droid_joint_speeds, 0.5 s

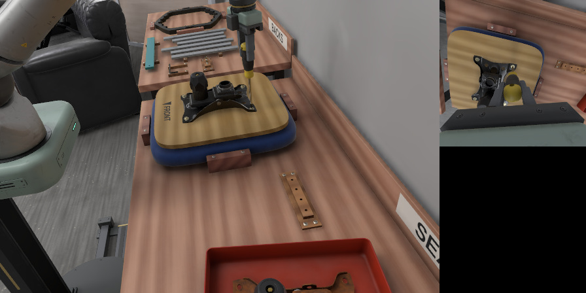R joints 8 49 41 73 -32 69 -163, 648 159 256, 0 0 -100, 30 -96 0, 31. Torso joints 558. Base. Camera 492 -770 624, 4 81 -58, 99 -13 -11

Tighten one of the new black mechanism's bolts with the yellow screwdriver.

[-0.02, 0.00, -0.04, -0.01, 0.03, -0.01, 0.14, 0.80, 0.000, 0.000, 0.000, 0.000]
